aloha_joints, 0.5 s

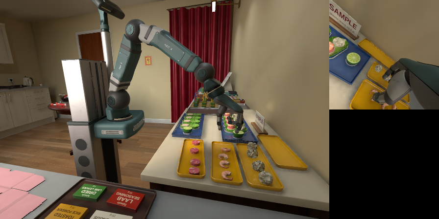R joints 20 19 109 20 -3, 578 -173 87, -9 0 -100, 95 -30 -8, 28, tips 15 17 124, 15 77 125, 7 43 74. Torso joints 519. Base. Camera 424 -799 314, -15 96 -23, 99 14 -4
[0.346, 0.334, 1.894, 0.349, -0.050, 0.29, 0.015, 0.017, 0.124, 0.015, 0.077, 0.125, 0.007, 0.043, 0.074, 0.519, 0.000, 0.000, 0.000]

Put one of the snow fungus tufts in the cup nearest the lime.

[0.486, 0.553, 1.621, 0.330, -0.221, 0.30, 0.015, 0.016, 0.124, 0.015, 0.077, 0.125, 0.007, 0.043, 0.073, 0.519, 0.000, 0.000, 0.000]
